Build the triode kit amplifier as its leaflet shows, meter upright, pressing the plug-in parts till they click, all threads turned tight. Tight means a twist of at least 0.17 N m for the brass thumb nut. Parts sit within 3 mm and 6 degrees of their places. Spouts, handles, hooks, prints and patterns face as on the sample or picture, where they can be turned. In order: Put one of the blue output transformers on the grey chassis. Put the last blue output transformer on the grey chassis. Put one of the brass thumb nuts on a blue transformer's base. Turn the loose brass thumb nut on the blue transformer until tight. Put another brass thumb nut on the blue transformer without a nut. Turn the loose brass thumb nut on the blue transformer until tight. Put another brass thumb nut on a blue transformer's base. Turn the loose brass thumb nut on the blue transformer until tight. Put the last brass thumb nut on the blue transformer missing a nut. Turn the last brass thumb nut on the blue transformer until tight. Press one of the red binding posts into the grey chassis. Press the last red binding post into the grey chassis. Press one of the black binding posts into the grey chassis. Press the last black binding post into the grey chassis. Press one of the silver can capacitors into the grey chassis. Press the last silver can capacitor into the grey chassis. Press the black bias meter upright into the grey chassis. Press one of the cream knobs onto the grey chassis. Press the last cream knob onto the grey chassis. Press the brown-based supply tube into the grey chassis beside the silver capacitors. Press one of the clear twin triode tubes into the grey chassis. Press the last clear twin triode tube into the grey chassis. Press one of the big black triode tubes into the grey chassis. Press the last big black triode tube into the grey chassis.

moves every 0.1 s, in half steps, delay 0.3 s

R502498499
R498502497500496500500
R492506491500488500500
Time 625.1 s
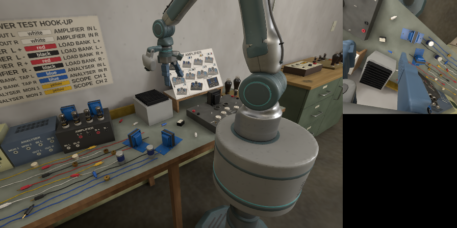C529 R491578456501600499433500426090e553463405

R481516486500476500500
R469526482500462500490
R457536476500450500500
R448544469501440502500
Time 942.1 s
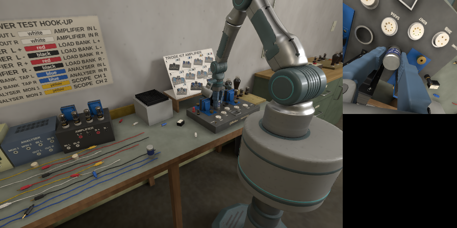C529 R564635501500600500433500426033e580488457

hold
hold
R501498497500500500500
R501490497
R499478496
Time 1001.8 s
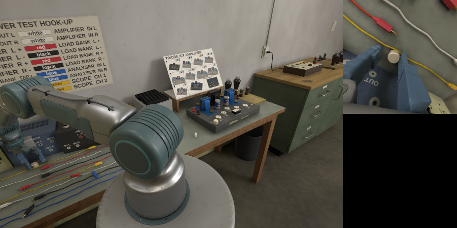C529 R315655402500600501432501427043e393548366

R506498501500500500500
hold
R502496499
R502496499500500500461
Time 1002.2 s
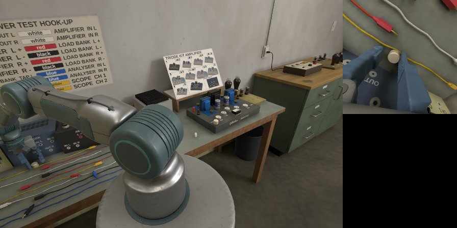C529 R315655402500600500432500427039e393548366

hold
R504496499
hold
hold
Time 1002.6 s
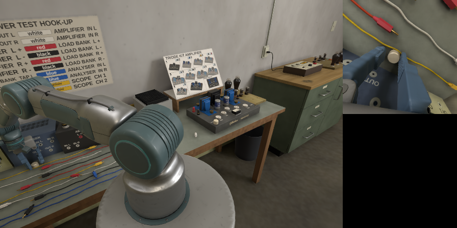C529 R315656402500600500432500427027e393548366

hold
R504482499
R507468500
R526454499
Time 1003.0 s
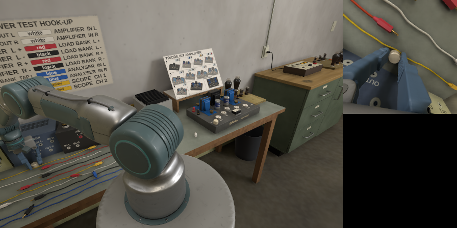C529 R316656402500600500432500427026e393548366

R550448500
R577446499
R595452499
R605460499
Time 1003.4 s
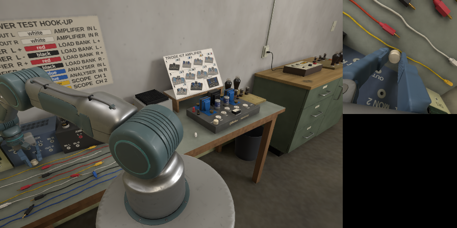C529 R320648402500600500432500427026e396535366

R610466499
R611472501
R610474499
R611476498
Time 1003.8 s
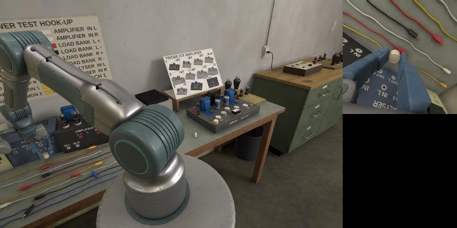C529 R342639402499600500432500427026e406513367

R613478499
R611478501
R611478501
R610476499
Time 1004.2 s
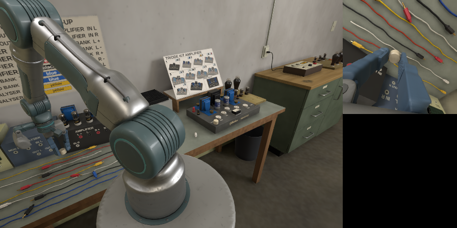C529 R362635402499600500432500427026e415501368

R610476499
R610478499
R611480501
R611478501
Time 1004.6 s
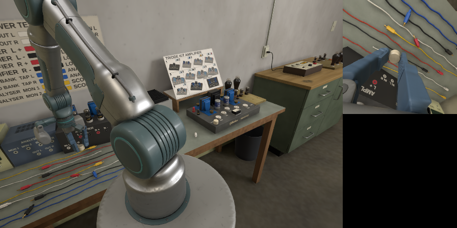C529 R386630402499600500432500427026e428489368

R610478499
R610482499
R611486501
R608490500
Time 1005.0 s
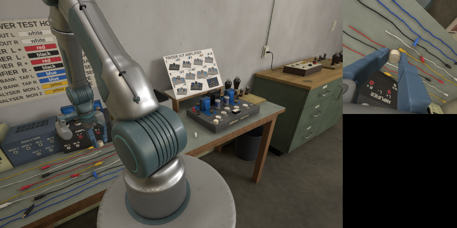C529 R409626402499600500431499427026e441480368

R601496500
R584506499
R562514499
R538518499
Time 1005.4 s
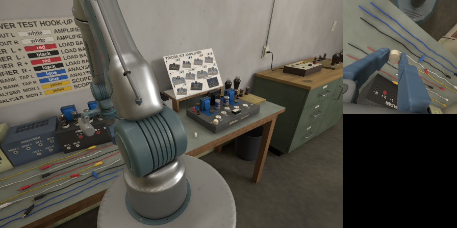C529 R432624402499600500432499427026e455474367

R521518498
R509512499
hold
hold
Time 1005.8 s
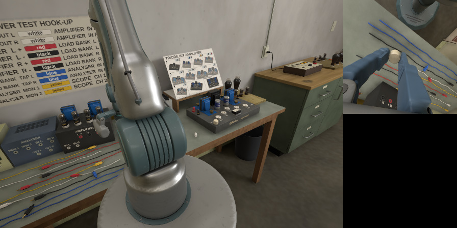C529 R444627402499600500431499427026e461474371

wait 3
R498498497
hold
R498498497
hold
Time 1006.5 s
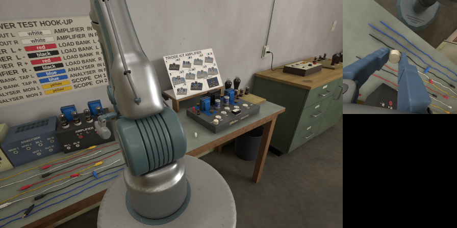C529 R445628402500600500431500427026e460475372

hold
hold
B499497500
B498493500
B496487500
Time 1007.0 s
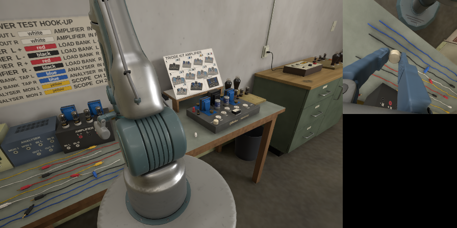C529 R444628402500600500431500427026e460475372

B494482500
B492476500
B491471500
B490466499
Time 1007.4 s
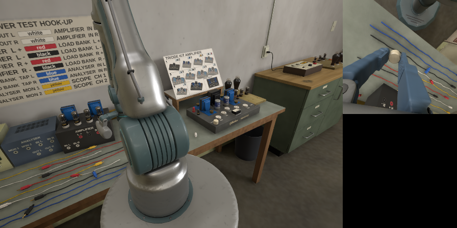C529 R446628403500600500431500427026e463475374

B488462499
B486457500
B485453500
B484449499
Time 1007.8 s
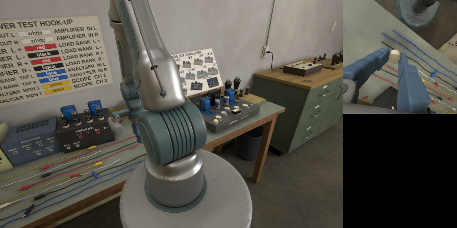C529 R458628409500600500431500427026e474475380

B483445499
B482442500
B481439500
B480436499
